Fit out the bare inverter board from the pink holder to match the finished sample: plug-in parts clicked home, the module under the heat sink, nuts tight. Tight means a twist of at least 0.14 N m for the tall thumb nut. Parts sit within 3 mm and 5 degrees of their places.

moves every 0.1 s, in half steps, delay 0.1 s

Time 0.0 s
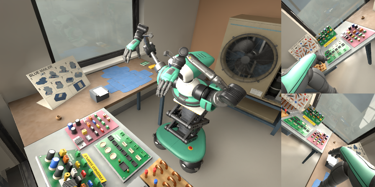C535 R485613521500600501426500433096t515488623i521606624m504606625r487607622l472604602e519620600 L535623438500600500573500568096t515512623i521394624m504394625r487393622l472396602e616616415

hold
R502496501 L502496501
R503486503e503488503 L503486503e493498497
R505474504499500502500e506474507 L505474504499500502500e487492495
R505462504e510460512 L504462506e490480498
R505458504e510450512 L505456504e493470502
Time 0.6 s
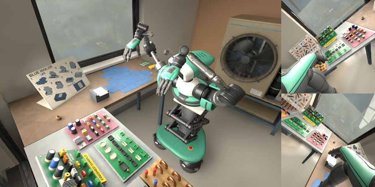C535 R485610522499600501426500433096t515488623i521606624m504606625r487607622l472604602e520617600 L535620438500600500573500568096t515512623i521394624m504394625r487393622l472396602e615615414

R503450503e513440511 L503450503e493462506
R502444501e516434508 L501444503e493460508
R500446500498500499500e516436508 L500446500498500499500e495460509
R500452500e514442509 L500452500e501460509
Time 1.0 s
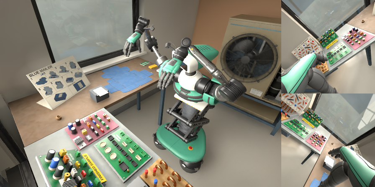C535 R486600522499600500426499433096t515488623i521606624m504606625r487607622l472604602e523605602 L536610439499600500573501568096t515512623i521394624m504394625r487393622l472396602e614608415

R500456500e511446511 L500456500e504460508
R500456500e510444508 L500458500e504460508
R500454500e510442508 L500454500e504460508
R500452500e512442509 L500454500e503458510
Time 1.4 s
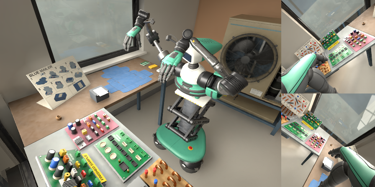C535 R486591523499600500426499433096t515488623i521606624m504606625r487607622l472604602e525593604 L536600439499600499573501568096t515512623i521394624m504394625r487393622l472396602e614600417

R500456500e510444508 L500456500e505460508
R500456500e511444506 L500456500e505460508
R501458498e511446506 L498458499e504462508
R500458500e509446505 L498460499e504462508
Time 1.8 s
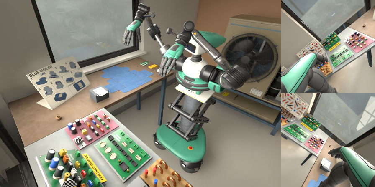C535 R486581522499600500426499433096t515488623i521606624m504606625r487607622l472604602e528582605 L536591439499600499573501568096t515512623i521394624m504394625r487393622l472396602e614591419

R498458499e509446505 L500458500e504462508
R498454499e509444504 L500454500e503460510
R501458498e507446503 L500458500e501462509
R501458498e507448505 L498460499e502464507
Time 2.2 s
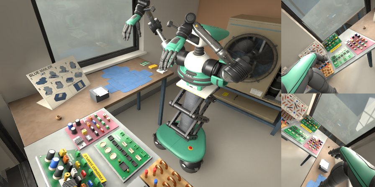C535 R486572522499600500426499433096t515488623i521606624m504606625r487607622l472604602e530570606 L536582439499600499573501568096t515512623i521394624m504394625r487393622l472396602e615583421

R499456497e507446503 L498456499e501462509
R498454499e507446503 L498456499e501462509
R498456499e506448502 L501458498e499464508
R498458499e504448501 L501458498e499466508
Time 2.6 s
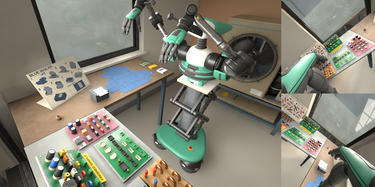C535 R486564522499600500426499433096t515488623i521606624m504606625r487607622l472604602e531560606 L536574438499600499573501568096t515512623i521394624m504394625r487393622l472396602e615575423

R499456497e504448500 L498456499e496464509
R499458497e504450500 L498458499e495466509
R498460499e503452499 L498460499503500499500e495470509
R498466499503500499500e501456503 L499466497e494474504
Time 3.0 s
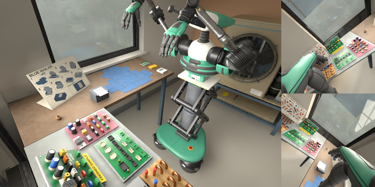C535 R486555522499600500426499433096t515488623i521606624m504606625r487607622l472604602e532549606 L536565438499600499573501568096t515512623i521394624m504394625r487393622l472396602e614568425

R498474499e499462504 L498476499e495480502
R499486497e499476504 L498486499e493494502
L498496499e491506501
L499500497
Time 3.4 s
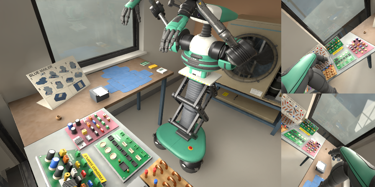C535 R485550522500600501426501433096t515488623i521606624m504606625r487607622l472604602e532542607 L535560438500600501573500568096t515512623i521394624m504394625r487393622l472396602e613564426

hold
hold
hold
hold
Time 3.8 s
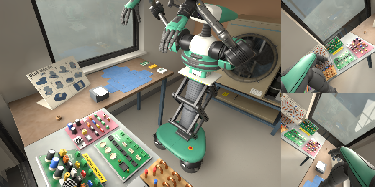C535 R485550521500600501426501433096t515488623i521606624m504606625r487607622l472604602e532542606 L535560438500600501573500568096t515512623i521394624m504394625r487393622l472396602e612566426

B501500500
B505501500
R498498499 B510502500
B516503500
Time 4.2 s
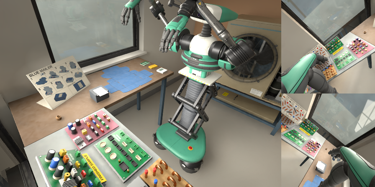C535 R485550521500600501426500433096t515488623i521606624m504606625r487607622l472604602e532542606 L535560438500600501573500568096t515512623i521394624m504394625r487393622l472396602e612565425

B521503501
B525504501
B529505501
B533506500
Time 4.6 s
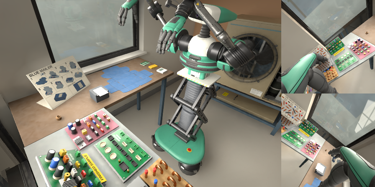C535 R479550513500600501426501432096t515488623i521606624m504606625r487607622l472604602e525542597 L529560430500600501573500568096t515512623i521394624m504394625r487393622l472396602e606565417

B536506501
B539507501
B542507501
B544507501
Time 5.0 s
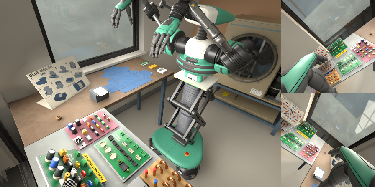C535 R472550503500600501426500432096t515488623i521606624m504606625r487607622l472604602e518542588 L522560420500600501573500569096t515512623i521394624m504394625r487393622l472396602e599565408

B545507501
B546508501
B546508501
B546508501
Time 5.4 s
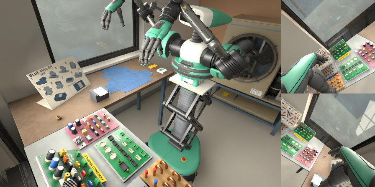C535 R460550488500600501427501432096t515488623i521606624m504606625r487607622l472604602e506542573 L510560405500600501573500569096t515512623i521394624m504394625r487393622l472396602e588565393

B545508501
B544508501
B541507501
B539506501
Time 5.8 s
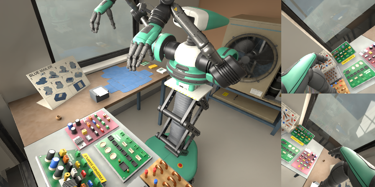C535 R449550473500600501427501432096t515488623i521606624m504606625r487607622l472604602e495542558 L500560389500600501573500569096t515512623i521394624m504394625r487393622l472396602e577565379

B536506501
B532506501
B528505501
B524504501
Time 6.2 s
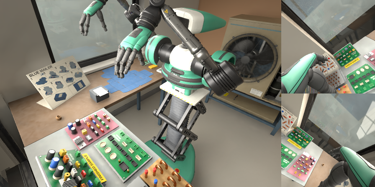C535 R440550460500600501427501432096t515488623i521606624m504606625r487607622l472604602e486542546 L491560377500600501572500569096t515512623i521394624m504394625r487393622l472396602e568565367

B519503500
B514503500
B509502500
hold
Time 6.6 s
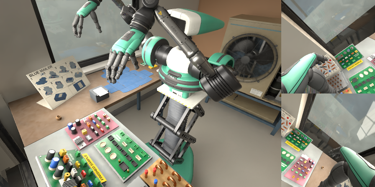C535 R435550453500600501427501432096t515488623i521606624m504606625r487607622l472604602e481542540 L486560370500600501572499569096t515512623i521394624m504394625r487393622l472396602e563565360

hold
hold
hold
hold
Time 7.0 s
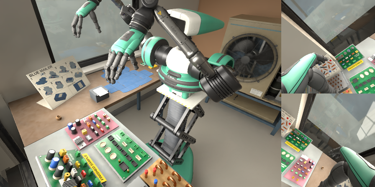C535 R435550453500600501427501432096t515488623i521606624m504606625r487607622l472604602e480542539 L486560370500600501572500569096t515512623i521394624m504394625r487393622l472396602e563565359

hold
hold
hold
hold
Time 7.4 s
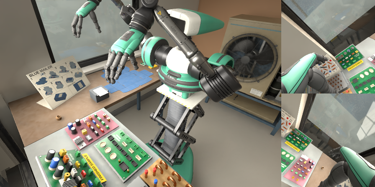C535 R434550453500600501427501432096t515488623i521606624m504606625r487607622l472604602e480542539 L485560370500600501572500569096t515512623i521394624m504394625r487393622l472396602e563565359

hold
Ri499500500m500495500r500499500
Ri497500500m500471496r500482501l500495503
Ri495500500m501447477r501452490l503467506
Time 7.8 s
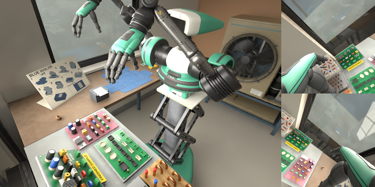C535 R435550453500600501427501432096t515488623i521606624m504605625r487606622l472604602e480542539 L486560370500600501572500569096t515512623i521394624m504394625r487393622l472396602e563565359

Rm502449460r502439461l507440489
Ri497500500m502471456r502458450l506444459
Rr501485460l502473455
Rm500499490l501496471
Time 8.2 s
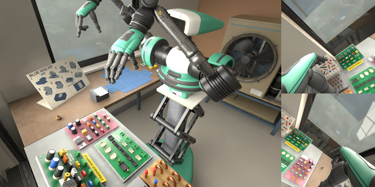C535 R434550453500600501427501432072t515488623i516604624m506545586r489542585l478543589e480542539 L486560370500600501572500569096t515512623i521394624m504394625r487393622l472396602e563565359

Rm500499497r501500494l501501493
Rl501500498
R494500504r500500498l501500498
R480504514497502501500
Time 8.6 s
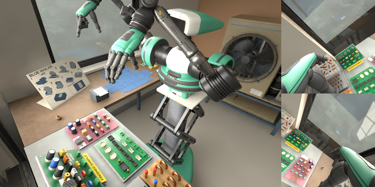C535 R434550453500600501427501432071t515488623i515605624m506544575r490540568l479538562e480542539 L485560370500600501572500569096t515512623i521394624m504394625r487393622l472396602e563565359

R458510531494504500500l500500499
R433520547490504498500e488538527
R411536565487504500500e483550534
R395556576489504500500e479566539
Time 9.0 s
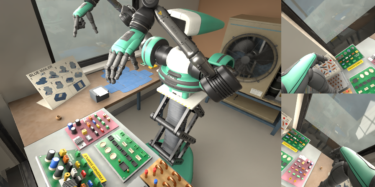C535 R427552458500600497426498433071t515488623i515605624m506543574r490540566l479539560e478546542 L486560370500600501572500569096t515512623i521394624m504394625r487393622l472396602e563565359

R386578581490504498500e473582539
R383608578491504496500e468596533
R385638568491500496500e467606526
R394664548495496496500e463614512
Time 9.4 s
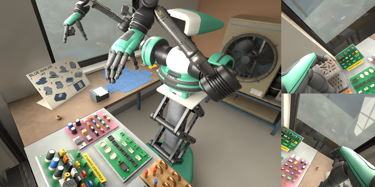C535 R406567474501599489424494435071t515488623i515605624m506543574r490540566l479539560e473562549 L486560370500600501572500569096t515512623i521394624m504394625r487393622l472396602e563565359

R409686521499490497500e461618496
R430702489503484497500
R452704456504476500500e462620464
R475698429506470500500e465608451
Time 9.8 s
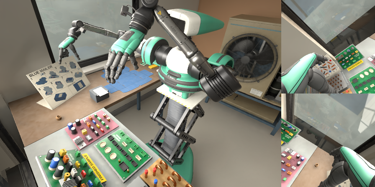C535 R387604480505599487428495431071t515488623i515605624m506543574r490540566l479539560e465586549 L485560370500600501572500569096t515512623i521394624m504394625r487393622l472396602e563566359

R495682404509466504500e469594439
R514666390511464506500e474582433
R527640382509464510500e478570432
R536614387507464511500e483556436
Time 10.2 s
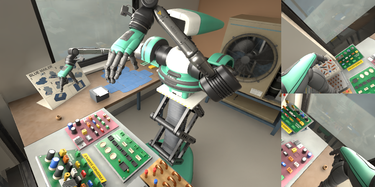C535 R385641463507600494446499416071t515488623i515605624m506543574r490540566l479539560e459606537 L485560370500600501572500569096t515512623i521394624m504394625r487393622l472396602e563565359

R538590399507468511500e488544442
R533564418505474510500e491530450
R527544440504480508500e495522462
R518524464500488504500e498512478
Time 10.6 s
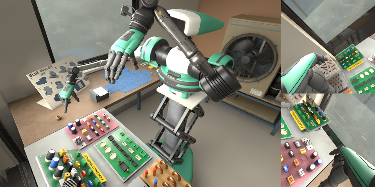C535 R393662441501600501468501405071t515488623i515605624m506543574r490540566l479539560e455616523 L485560370500600501572500569096t515512623i521394624m504394625r487393622l472396602e563565359

hold
R503502497
R502500501500500500500
hold
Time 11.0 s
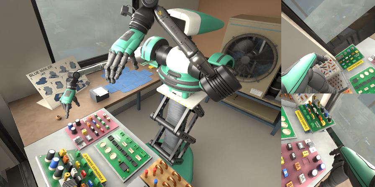C535 R394664437499600501472501404071t515488623i515605624m506543574r490540566l479539560e455617522 L485560370500600501572500569096t515512623i521394624m504394625r487393622l472396602e563565359

hold
hold
R497534501t500502501i500494502 L518500487e521498491
R497568501t500507501i500488501 L535500475e543494482
R499586502t500512501i500486501 L545498466e557492479
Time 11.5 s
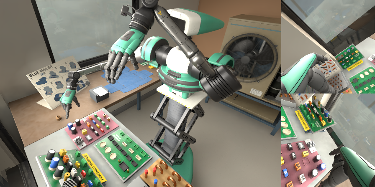C535 R394666438499600501472501404070t515488623i515604624m506543574r490540566l479539560e455617522 L486560369500600501572500569096t515512623i521394624m504394625r487393622l472396602e564565359

R498570499t500513501i500489500 L542498469e555486484
R499544502i500490500 L527500480
Ri500488500
R499500502t500503499i500489500
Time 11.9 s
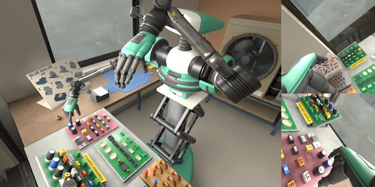C535 R394680438500600501472501404047t515503626i515587626m506543574r490540566l479539560e457622520 L494560363500600501572500569096t515512623i521394624m504394625r487393622l472396602e574563355

Rt500509499i500494500
R500500500t500510500i500495500
Rt500510500i500496500
Rt500501500i500498500
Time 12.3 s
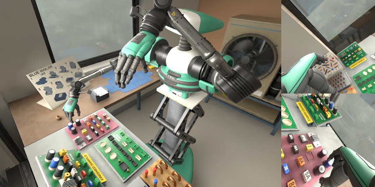C535 R394681438500600501472501404032t515512625i515575626m506543574r490540566l479539560e457622520 L494560363500600501572500569096t515512623i521394624m504394625r487393622l472396602e574563355

Rt500503499i500494499m500500499r500500499l500501499
Rt500502500i500499500m500501500r501500500
Rt500505500r500500501
Rt500501500m500500501r500500501
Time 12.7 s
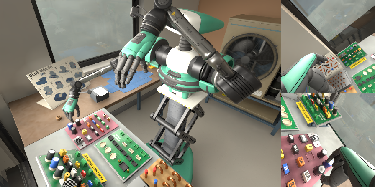C535 R394681438500600501472501404027t515516624i515572625m506544574r490540566l479539559e457622520 L494560363500600501572500569096t515512623i521394624m504394625r487393622l472396602e574563355

R504508501t500504499i500496499m500499500r500500499
R507520503502498501500t500503500i499500500r500500499
R507528505i500502500
R503530503i500502500m500501500r500500501
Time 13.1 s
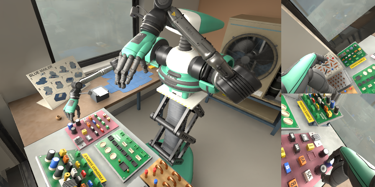C535 R395684438499600502473502404022t515520624i515572625m506543574r490540566l479539559e458623520 L494560363500600501572500569096t515512623i521394624m504394625r487393622l472396602e574563355

R501524503
hold
hold
hold
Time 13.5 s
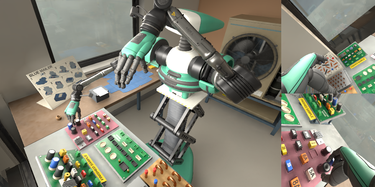C535 R395687439499600502473502404023t516520624i515573625m506544574r490540566l479539559e458624519 L494560363500600501572500569096t515512623i521394624m504394625r487393622l472396602e574563355

hold
Rt500501500
Rt500505500i500496500
hold
Rt500505500i500496500
Rt500504500i500496500
Rt499499500i499496500
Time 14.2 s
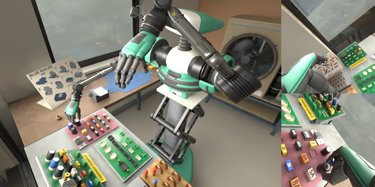C535 R395687439499600502473502404017t516525624i515570625m506544574r490540566l479539559e458624519 L494560363500600501572500569096t515512623i521394624m504394625r487393622l472396602e574563355

Ri500496500
Rt500504499i500498499r500500499
Rt501507498i501498499m500500498r500500497l500500498
R507480494t500508499m500500497 L514498492e518496496
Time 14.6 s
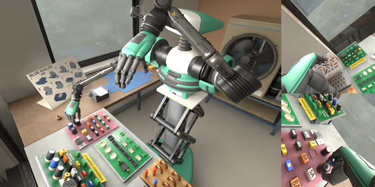C535 R395687439499600502473502404016t515524625i515566625m506544574r490540566l479539559e458624519 L494560363500600501572500569096t515512623i521394624m504394625r487393622l472396602e574563355

R518454487t500506499m500500497r500500497l500500497 L532498478e540494491
R538444472t500504500i500496500m500500497 L559498456e573490487
R562458455i500495499r500501498 L583500437e592502483
R581478438m500500498 L598498428e596518483
